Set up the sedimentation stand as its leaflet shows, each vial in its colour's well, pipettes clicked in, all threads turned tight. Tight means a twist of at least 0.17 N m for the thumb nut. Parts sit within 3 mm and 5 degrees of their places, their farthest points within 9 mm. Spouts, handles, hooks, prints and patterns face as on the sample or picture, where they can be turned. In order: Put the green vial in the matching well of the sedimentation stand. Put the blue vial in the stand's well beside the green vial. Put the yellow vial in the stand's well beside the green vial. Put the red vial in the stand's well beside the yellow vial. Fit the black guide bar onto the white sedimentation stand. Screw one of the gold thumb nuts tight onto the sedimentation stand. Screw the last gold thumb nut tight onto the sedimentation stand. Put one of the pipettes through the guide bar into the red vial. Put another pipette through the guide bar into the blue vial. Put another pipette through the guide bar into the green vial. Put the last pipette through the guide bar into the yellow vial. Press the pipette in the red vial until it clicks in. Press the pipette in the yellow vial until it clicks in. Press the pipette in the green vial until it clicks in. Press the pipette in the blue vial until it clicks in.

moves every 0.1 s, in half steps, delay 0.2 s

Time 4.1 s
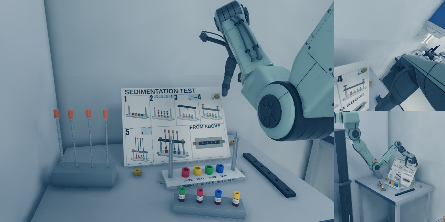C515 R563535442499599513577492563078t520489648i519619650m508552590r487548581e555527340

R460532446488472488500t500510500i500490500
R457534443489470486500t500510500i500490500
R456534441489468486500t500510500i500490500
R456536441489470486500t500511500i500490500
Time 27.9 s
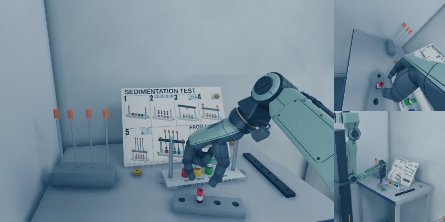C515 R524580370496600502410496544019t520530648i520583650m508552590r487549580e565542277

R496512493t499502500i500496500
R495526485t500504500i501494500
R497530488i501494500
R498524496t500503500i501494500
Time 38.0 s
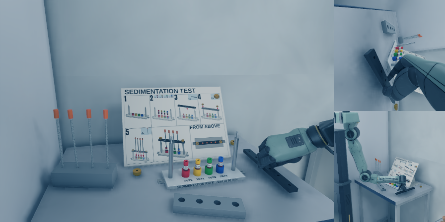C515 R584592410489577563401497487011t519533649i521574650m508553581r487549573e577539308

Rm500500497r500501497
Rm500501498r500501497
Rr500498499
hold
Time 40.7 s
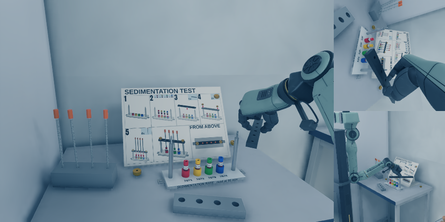C515 R567558406531577556415496552012t519533649i521574650m508554576r487547570e563542282

R447484501501532502500
R447490501501532502500
R445494502500534500500
R441496502500534500500
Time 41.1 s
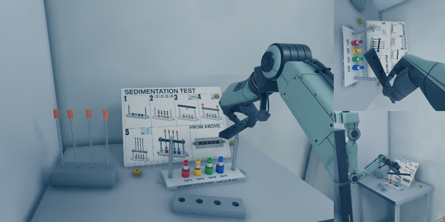C515 R558553405543576548429496570012t519533649i521574650m508554576r487547570e565542281

R441498502501534502500
R440502500500536500500
R440504500500536500500
R445508502500532500500
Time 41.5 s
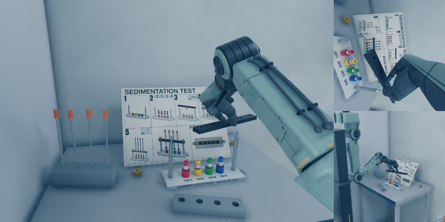C515 R544552405555577534452495588012t519533649i521574650m508554576r487547570e563542290

R453512500498528501500
R468516498499522503500
R481520498501512502500
R491516500500506500500
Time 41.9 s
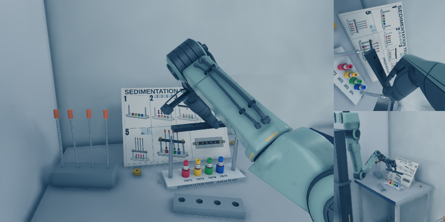C515 R532554405561577519475496597012t519533649i521574650m508554576r487547570e554541300

hold
hold
R500506500
R500514500
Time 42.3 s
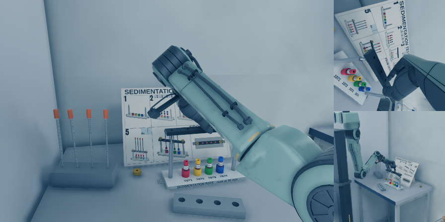C515 R530557404562577515482495598012t519533649i521574650m508554576r487547570e552540302

R500512500
R500508500
R500510500
R500510500
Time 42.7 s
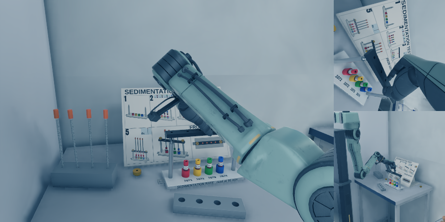C515 R530559405562577515482495598012t519533649i521574650m508554576r487547570e552540302

hold
hold
R499500498
R499500498500502500500
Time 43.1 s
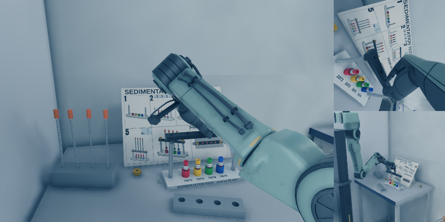C515 R530561405562577515482495598012t519533649i521574650m508554576r487547570e553541301

hold
hold
R500508500
R501518502
R502518499
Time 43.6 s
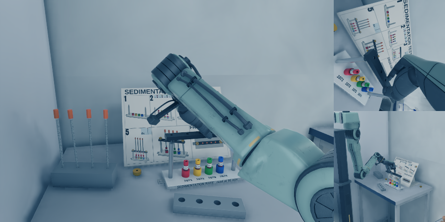C515 R529561404562577515483495598012t519533649i521574650m508554576r487547570e553540301

R500512500
R500506500
hold
hold
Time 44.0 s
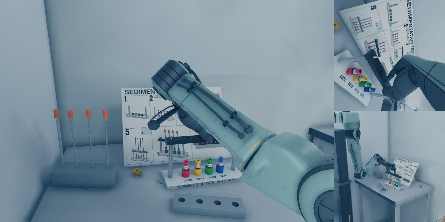C515 R530565405562577514483496598012t519533649i521574650m508554576r487547570e553541301

R500502500t501507498i501494498r500499500
Rt501500500i500499500r500500501
Rt500499500i500501500r500501500
Rr500501500
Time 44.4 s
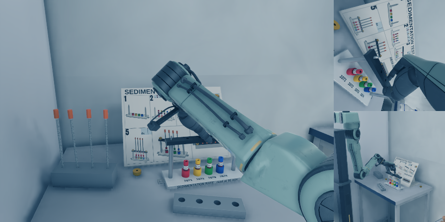C515 R530565405562577515483495598012t519533649i521575650m508554576r487547570e553541301

R500500500t500499500
Ri500501500
R500498500t500495500i499505500m500500501
R500494500t501493500i499511500m500501504r500500505
R500480500t501493500i499510500m500500507r500500506
R504466505t501497500m499500507r500500506
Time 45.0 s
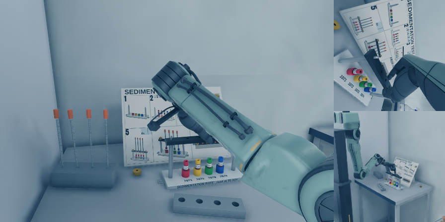C515 R530565404562577515483495598019t518529649i521580650m508554577r487547570e553541301

R524464526500500504500m499500506r500501505
R543468543497500508500m500499506
R534480533498500505500
Rm500499503
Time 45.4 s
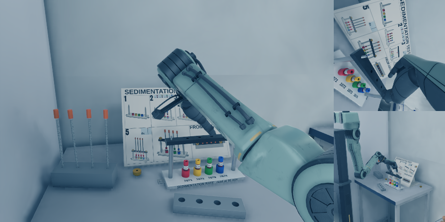C515 R533558408561578514483495598028t519524649i520588650m508554585r487548578e553540303

R500500500
hold
hold
hold
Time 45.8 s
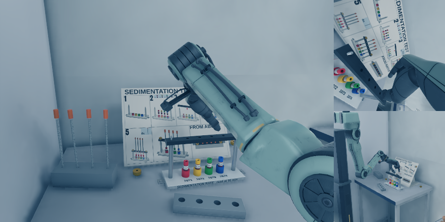C515 R536557411559579514483495598027t520524649i520588650m508552589r487548579e553540305

Rt500499500i500501500m500500501
Rt500492501i501511501m499501511
Rt500479502i502522502m498517541
Rt500472500i506529499m498543554
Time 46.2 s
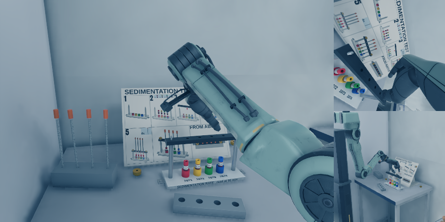C515 R536557411559579514483495598028t519523649i520589650m508552590r487548579e553540305

Rt500473497i509523497m501568542
Rt500483497i508514497m502548517
Rm502528502
Rm501512500
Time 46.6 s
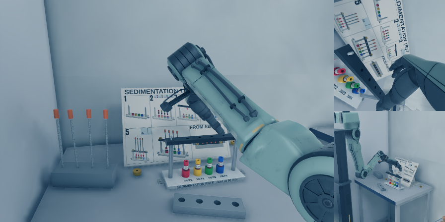C515 R536557411559579514483495598104t519492649i528622650m507608650r487548579e553540305

hold
R504500505499500503500t500503501i500493501m500492500
R512500510t500507501i500490501m500488500
R516500514499500503500t500509501i500488501m500489500
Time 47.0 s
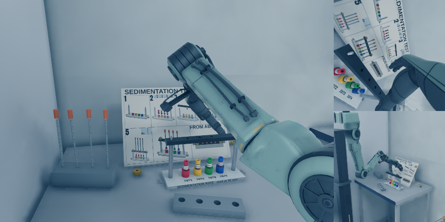C515 R536557411559579514483495598115t519487647i531625649m508625650r487548579e553540305

R517500516500498504500t500510500i500490500m500492500
R519500515t500510500i500490500m500491500
R518500514499500503500t500510500i500490500m500490500
R517502516500500504500t500510500i500490500m500490500
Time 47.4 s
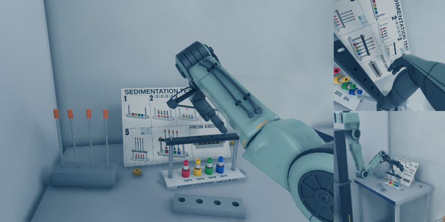C515 R539557414557581514482495598092t519499649i531609650m508610650r487548579e553540306

R517500516500500504500t500511500i500489500m500490500
R519500515500500504500t500511500i500489500m500489500
R518500514t500510500i500494500m500489500
R518502514499500503500t500510500i500495500m500495500
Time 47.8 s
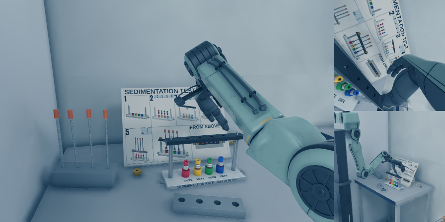C515 R543557418554583514482496598065t519512649i531596650m508597650r487548579e554540308

R518504514500498504500t500499500i500498500
R520504513500498504500t500502499i500495499m500497499r500500499
R520504513500500504500t500501500i500498500m500498500r500500501
R518504514t500505500r500500501
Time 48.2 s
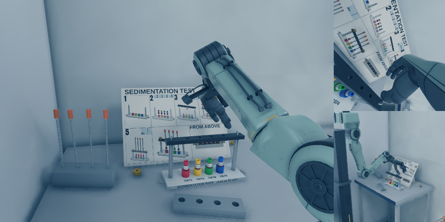C515 R547558420552584514482495598050t519521649i531590650m508590650r487548579e555539309

R518504514499500503500t500503500i500499500m500499500
R518504514500498504500t500508499i500496499m500496499r500501497
R518504514500498504500t500499500i501500500m501500500r500501500
R520506513499500503500t500499500i500502500m500502500r500500501
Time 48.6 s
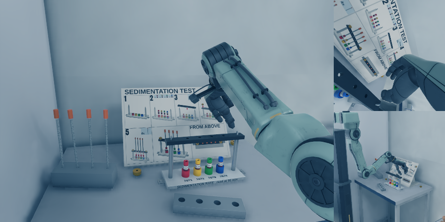C515 R551559424549586513482495598044t519524648i530587650m508587650r487548580e556539310

R520506513499500503500
R519506511500500504500
R517506512500500504500
R518506514500500504500
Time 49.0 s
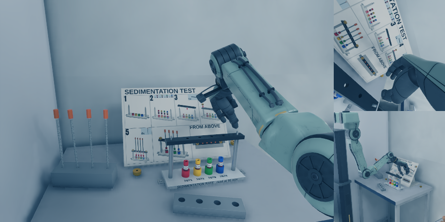C515 R555560427547587513481495598044t519524648i531588650m508588650r487548580e558539312

R520506513500500504500
R519506511500498504500
R519508511
R517508512499500503500
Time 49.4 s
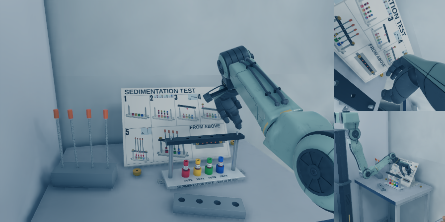C515 R559562429544589513481495598044t519524648i531588650m508588650r487548580e559539313

R518508514500500504500
R518506514500500504500
R517508512500500504500
R515508513500500504500
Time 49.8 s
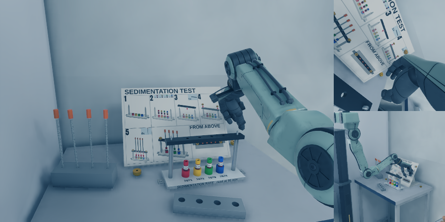C515 R563564432541590513481495598044t519524648i531588650m508588650r487548580e560538315

R516508514500500504500
R516508514500498504500
R516510514499498503500
R516508514499500503500
